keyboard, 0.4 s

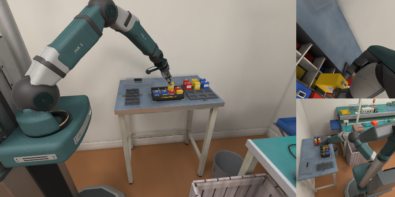R 130 400 909, 44 89 -11, 16 4 99, 12, tips 16 28 124, 15 66 125, 7 44 65. Base. Camera 497, -2 49 87, 100 3 0

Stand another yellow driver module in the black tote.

> f32 w2 x12
